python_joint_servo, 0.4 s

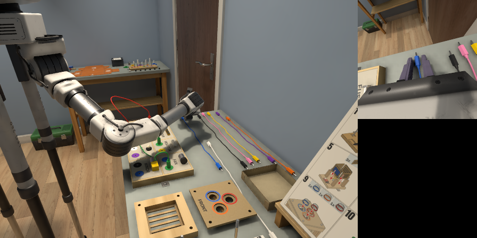R joints 57 60 -87 95 -76 66 -61, 754 113 820, 2 78 -62, 100 -3 0, 23. Torso joints 645. Base. Camera 455 -869 1285, 25 87 -43, 96 -28 -3
arm.servo_j([1.003, 1.043, -1.520, 1.653, -1.332, 1.146, -1.066])
arm.gripper.move(0.023)
torso.move(0.645)
base.move(0.000, 0.000, 0.000)

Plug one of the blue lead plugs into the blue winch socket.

arm.servo_j([1.000, 1.029, -1.532, 1.638, -1.340, 1.138, -1.083])
